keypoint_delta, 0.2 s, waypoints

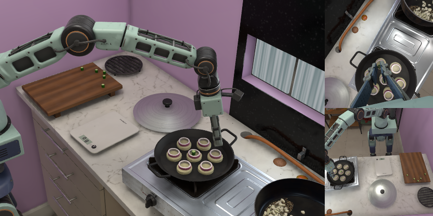R 188 904 1132, 21 98 1, -2 1 -100, 13. Base. Camera 1101, 1 57 82, 100 -2 0

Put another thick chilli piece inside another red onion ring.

R500500500501500495501500504 B500500500
